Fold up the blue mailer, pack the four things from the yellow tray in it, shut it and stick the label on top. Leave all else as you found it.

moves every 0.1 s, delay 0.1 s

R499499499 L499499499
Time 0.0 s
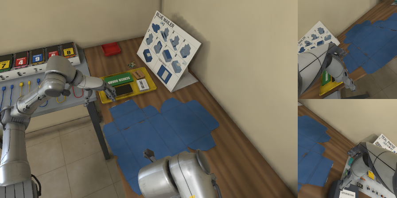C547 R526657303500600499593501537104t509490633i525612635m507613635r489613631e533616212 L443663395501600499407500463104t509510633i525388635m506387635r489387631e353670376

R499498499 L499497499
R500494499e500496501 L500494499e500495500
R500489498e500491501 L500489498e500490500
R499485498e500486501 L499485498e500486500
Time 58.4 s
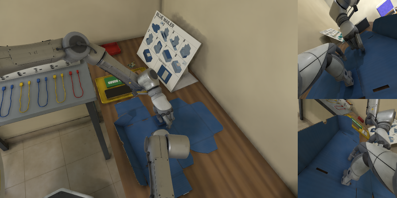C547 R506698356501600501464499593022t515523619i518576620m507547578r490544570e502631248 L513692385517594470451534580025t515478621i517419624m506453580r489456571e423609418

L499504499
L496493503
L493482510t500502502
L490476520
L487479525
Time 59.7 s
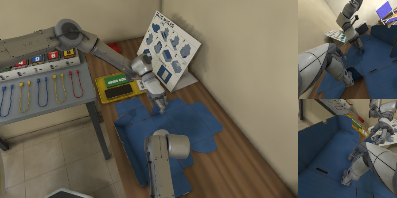C547 R506698356501600501464499593022t515523619i518576620m507547578r490544570e502631248 L506683399517594470451534580027t515479622i517419624m506453580r489456571e415601427

hold
R497504498500502501500 L493491503t499504501i499496501
R498490500500503501500 L486481505501500500500t498507505i499493505
R498474502500503500500 L479476502506500499500t498510508i500491508
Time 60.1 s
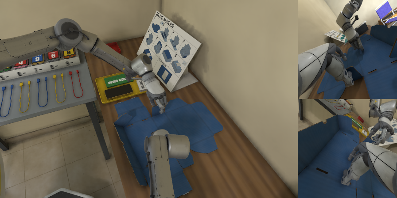C547 R506697356500600500465500594023t515523621i517577622m507547578r490544570e502631248 L504680400517594470451534580030t514481623i516417624m506453580r489456571e412596430

R499460502501504499500i500502501m500500502r500500501 L475477495510500498500t497513510i501492509
R497455498501505500500t500499500 L475482489514500497500i501490507
R495458494502507500500 L479489486516500497500t498511503i500490503
R488469484505510500500 L482494485516500497500i500489501
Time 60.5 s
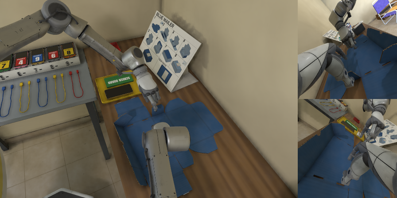C547 R505681356500600501472499596026t515521622i517580624m507547580r490544571e504624244 L495673399520597486452522585050t511495633i517404635m506453580r489456571e403581436

R479482472508514500500 L483495485516499497500t498510500i500490500
R473493465509515500500 L482495485516499497500t498510499i500490499
R470497463509515500500 L482494486515500497500i500493499
R470499464510515501500 L488496491510500499500t499505499
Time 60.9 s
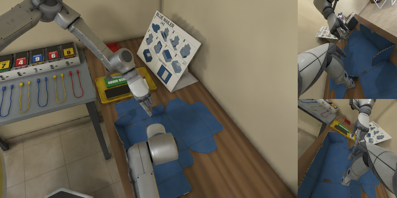C547 R496674345502599512491488599027t515521622i517580624m506547580r490544571e498632224 L488671394525596509451504587069t509507633i516391635m506453580r489456571e400570436

R471500465510515501500
R471501464509515500500
R470500464509515500500
R472500467508514500500
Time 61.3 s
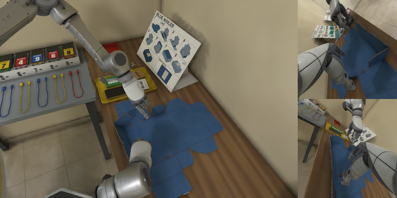C547 R485673331506597525513474596027t515521622i517580624m507547580r490544571e480646205 L486670393525596515451499587074t509510633i516388634m506453580r489456571e401568435

R477500472507512500500
R486501484504507499500
hold
L500501500
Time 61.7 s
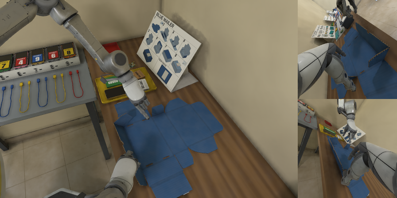C547 R477672322510594533526466590027t515521622i517580624m507547580r490544571e467653197 L486670393525596515451499587074t509510633i516388634m506453580r489456571e401568435

hold
hold
hold
R498500499 L498498499
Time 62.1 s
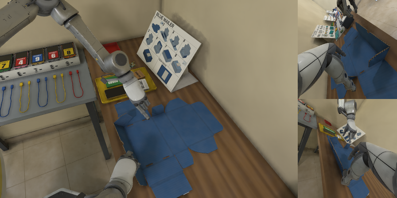C547 R477673322510594532526466591027t515521622i517580624m507547580r490544571e467653197 L486670393525596515451499587074t509510633i516388634m506453580r489456571e401568434

R497500500 L497498499
L497498500
hold
R499500500
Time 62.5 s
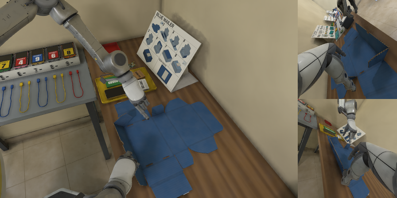C547 R477673322510594532526466591027t515521622i517580624m507547580r490544571e466654197 L486670393525596515451499587074t509510633i516388634m506453580r489456571e401567435

hold
Li509500500m499505501r499504502
Lm498500506r498499508
Li507499500m498498508r498499508
Li501502501m499497509r499498509
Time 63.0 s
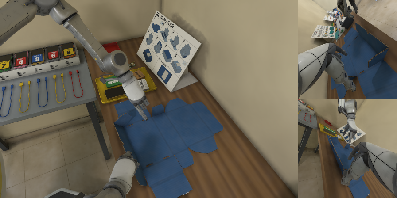C547 R477673322510594532526466591027t515521622i517580624m507547580r490544571e466654197 L486670393525596515451499587073t509510633i525388634m505454586r487457578e401568435

Lm500499506r500498508
Li500501500m500501505r500499507
Li500498499m500501505r500499506
Li500498499m500501505r500500505
